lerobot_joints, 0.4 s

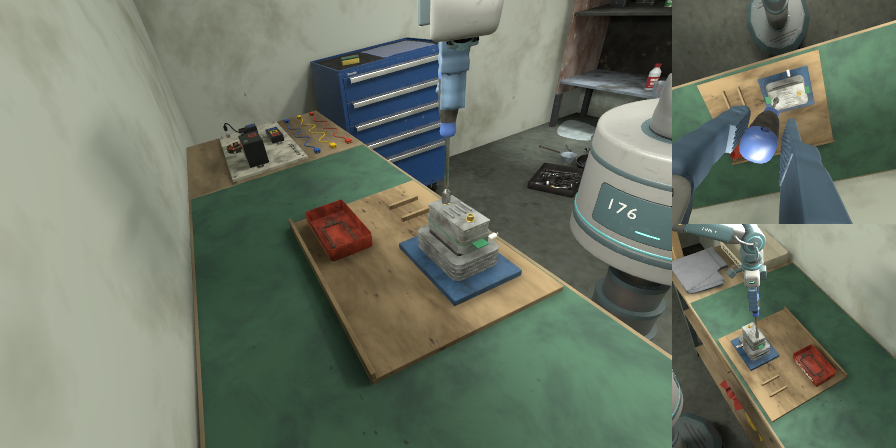R joints 15 15 103 0 62 23, 508 -132 1160, 0 -1 -100, 61 79 -1, 43. Torso joints 243. Base. Camera 862 238 1317, -29 -77 -57, -87 46 -16
{"j1.pos": 15.3, "j2.pos": 15.1, "j3.pos": 103.0, "j4.pos": -0.4, "j5.pos": 61.9, "j6.pos": 22.6, "grip.pos": 47, "t1.pos": 243.3, "forward.pos": 0.0, "left.pos": 0.0, "turn_left.pos": 0.0}

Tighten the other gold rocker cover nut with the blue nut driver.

{"j1.pos": 16.1, "j2.pos": 12.8, "j3.pos": 106.3, "j4.pos": 0.1, "j5.pos": 60.9, "j6.pos": -31.4, "grip.pos": 47, "t1.pos": 243.3, "forward.pos": 0.0, "left.pos": 0.0, "turn_left.pos": 0.0}
